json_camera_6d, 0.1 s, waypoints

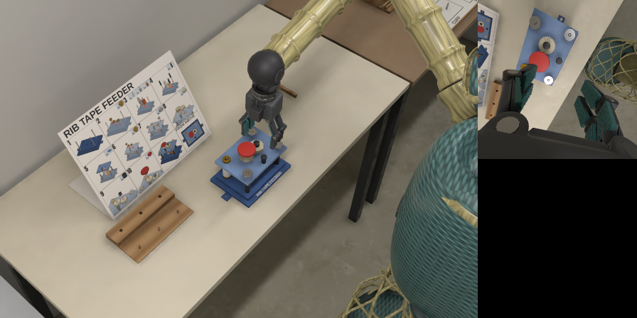R 61 -69 1647, -1 62 78, 85 42 -33, 74. Base. Camera 1486, 0 -63 -78
{"arm": {"position": [0.061, -0.069, 1.647], "rotation": [0.532, -0.659, 0.533, 0.847, 0.420, -0.325], "gripper": 0.074}, "base": [0.000, 0.000, 0.000]}

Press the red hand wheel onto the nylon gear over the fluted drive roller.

{"arm": {"position": [0.074, -0.066, 1.632], "rotation": [0.531, -0.665, 0.525, 0.847, 0.420, -0.325], "gripper": 0.074}, "base": [0.000, 0.000, 0.000]}
